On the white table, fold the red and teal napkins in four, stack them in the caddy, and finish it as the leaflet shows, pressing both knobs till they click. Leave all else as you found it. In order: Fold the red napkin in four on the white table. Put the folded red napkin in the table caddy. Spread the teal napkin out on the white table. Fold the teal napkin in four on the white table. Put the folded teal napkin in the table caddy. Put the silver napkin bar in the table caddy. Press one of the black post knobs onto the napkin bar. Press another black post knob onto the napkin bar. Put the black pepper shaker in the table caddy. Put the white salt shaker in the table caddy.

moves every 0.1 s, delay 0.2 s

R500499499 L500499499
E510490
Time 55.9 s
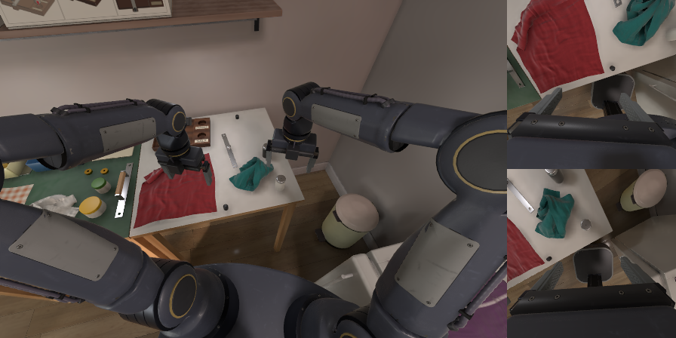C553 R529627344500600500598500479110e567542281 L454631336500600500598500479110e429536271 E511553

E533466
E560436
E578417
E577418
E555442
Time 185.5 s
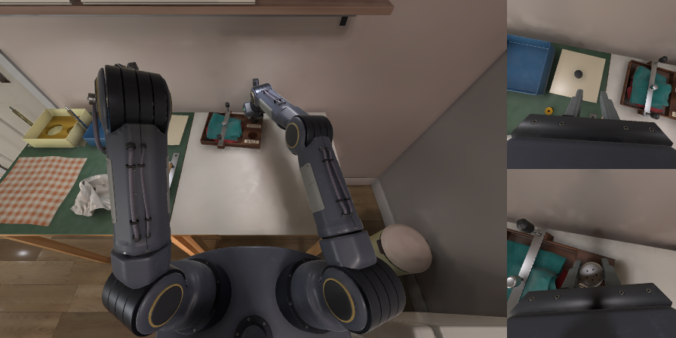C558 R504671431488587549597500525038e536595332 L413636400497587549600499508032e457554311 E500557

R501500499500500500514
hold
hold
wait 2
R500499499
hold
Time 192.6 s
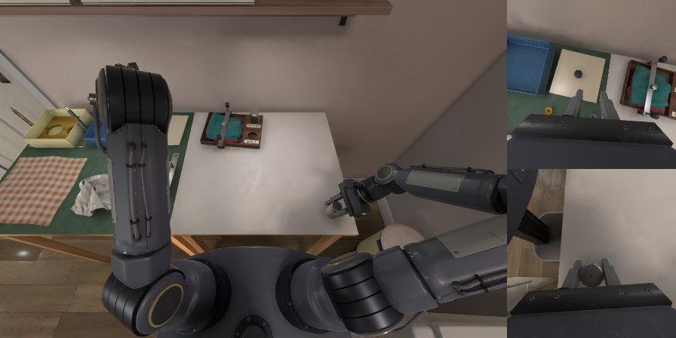C558 R568673314451587496492500600038e616563269 L413636400497587549600500508032e456554312 E500557

R497479502
R493476508
R483480520500501501500
R474488531500502501500
R469495537500502500500
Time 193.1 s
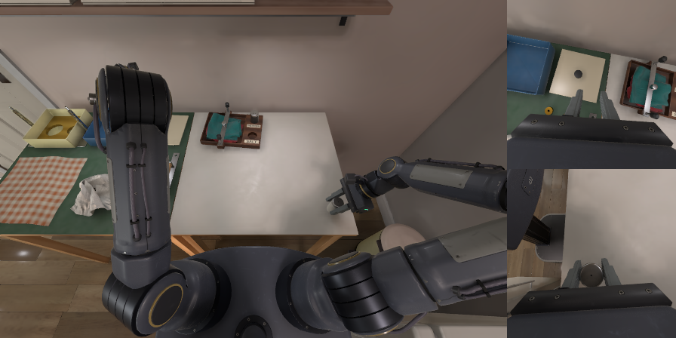C558 R566664317451587496492500600038e612558268 L413636400497587549600500508032e456554312 E500557

R466497540500503500500
R466498541500503500500
R466498542501503500500
R465498542
R465498541501502500500
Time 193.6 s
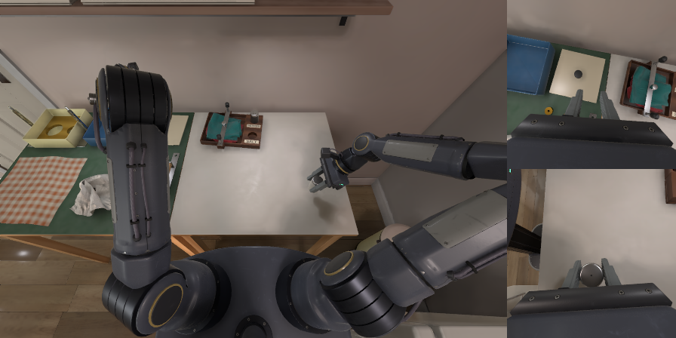C558 R549662338450587498496501600038e608564288 L413636400497587549600500508032e456554312 E500557

R466498541500503500500
R466498541500503500500
R467498541501503500500
R467498541
R466498541501502500500
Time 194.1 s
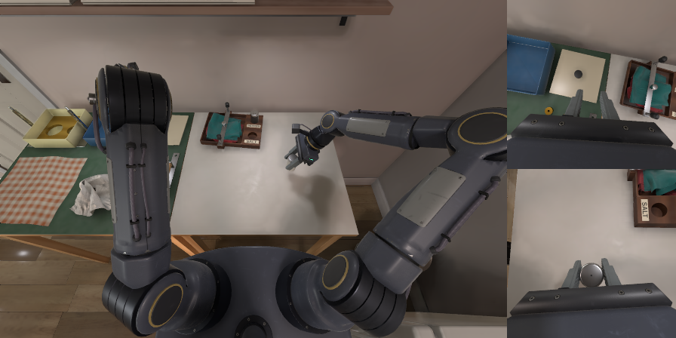C558 R529662364450587500501500600038e597571308 L413636400497587549600500508032e456554311 E500557

R466498541500503500500
R466499542500503500500
R467499541501503500500
R467498541
R468498539501502500500
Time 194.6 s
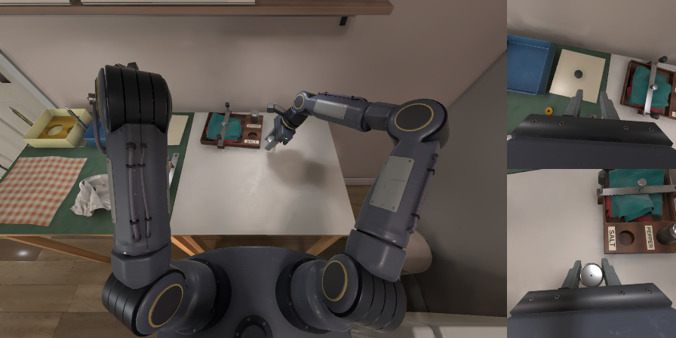C558 R512662385450587502505501600038e579581324 L413636400497587549600499508032e456554311 E500557

R472498534500503500500
R478499527
R487502517501501500500
R495505507
R500503501
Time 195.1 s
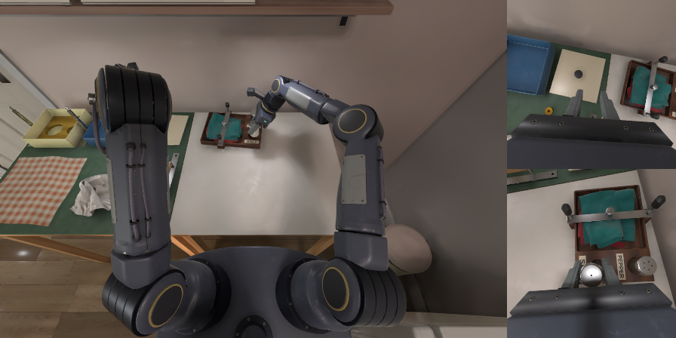C558 R498662403450587504509501600038e560593332 L413636400497587549600499508032e457554311 E500557

hold
R501499499
hold
R500500499
R501504498
R502509498
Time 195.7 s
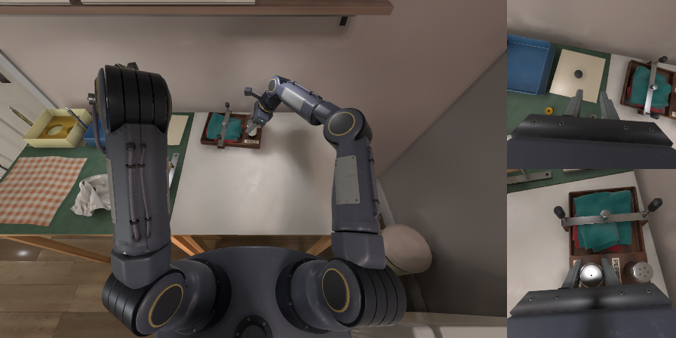C558 R497663404450587504509500600038e559594333 L413636400497587549600499508032e456554311 E500557

R502513498
R501513498
R500512499
R500510499
R501506499
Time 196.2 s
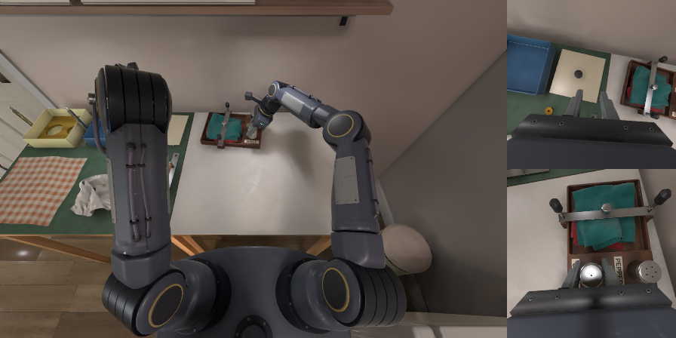C558 R497670404450587504509500600038e560598333 L413636400497587549600499508032e456554311 E500557

hold
hold
R500499499
hold
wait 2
R501499499500500500514
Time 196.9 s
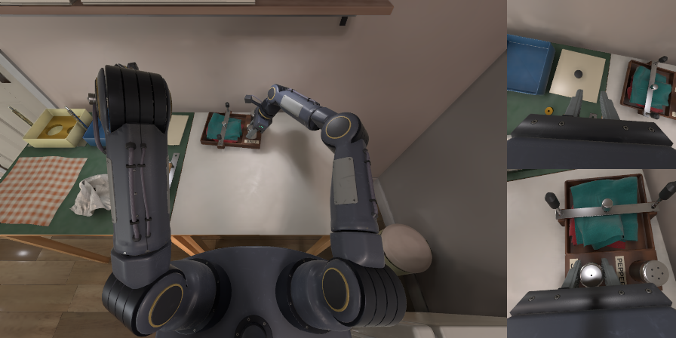C558 R497671404450587504509500600038e559598333 L413636400497587549600499508032e456554311 E500557

hold
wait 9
R501499498
hold
hold
hold
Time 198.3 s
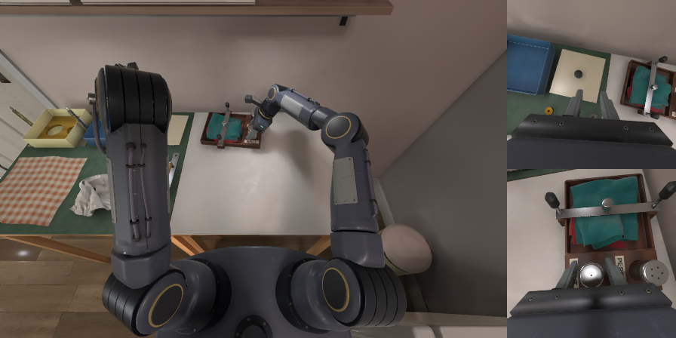C558 R497671404450587504509500600052e560598333 L413636400497587549600499508032e456554311 E500557

R500495499500500500506
R501488498
R501476498
R501467496
R504463486
R508464475
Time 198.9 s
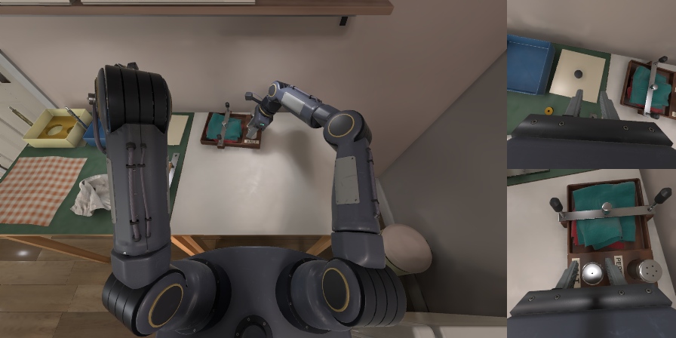C558 R498664404450587504509500600058e561593332 L413636400497587549600499508032e456554311 E500557

R513469465
R515473458
R515478456
R514480456
R514482458
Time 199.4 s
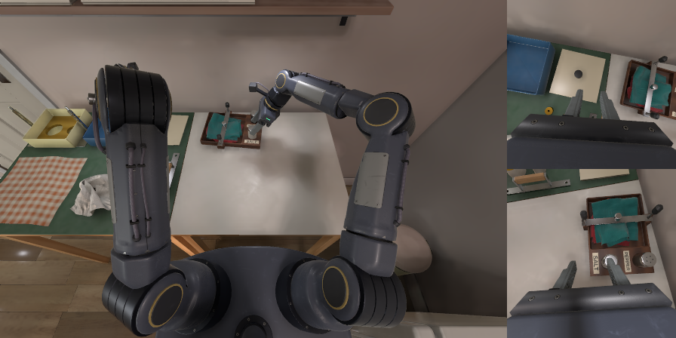C558 R503648388451587505509500600058e575572320 L413636400497587549600499508032e456554311 E500557

R512485464
R508489474
R504493484
R502496493
hold
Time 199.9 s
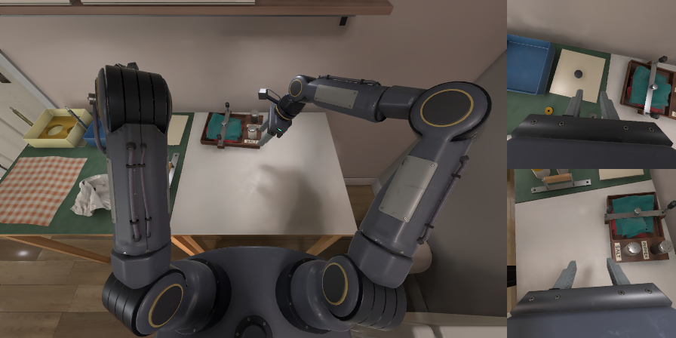C558 R509640369450587505509500600058e583560308 L413636400497587549600499508032e456554312 E500557

R500499499
hold
hold
hold
hold
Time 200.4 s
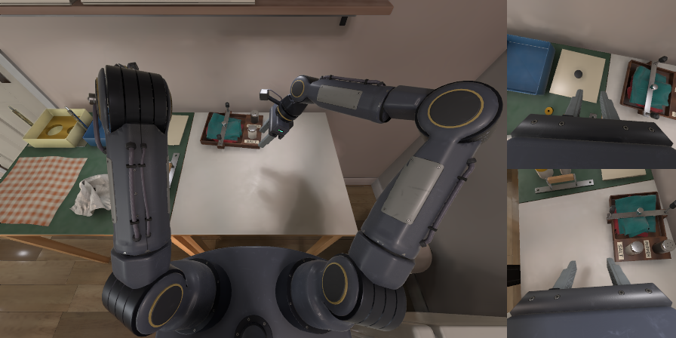C558 R509639368450587504509500600058e583560308 L413636400497587549600499508032e456554311 E500557

hold
hold
hold
hold
hold
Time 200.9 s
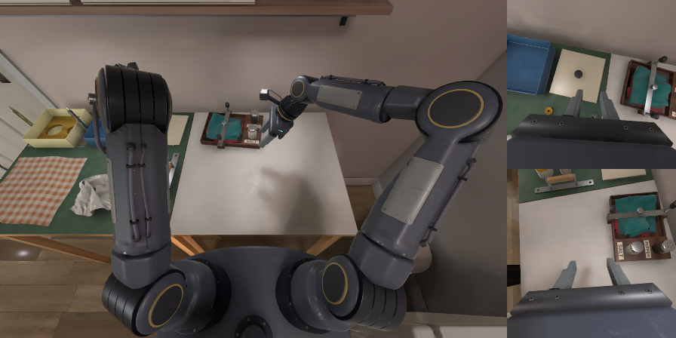C558 R509639368450587504509500600058e583560308 L413636400497587549600499508032e456554311 E500557

done
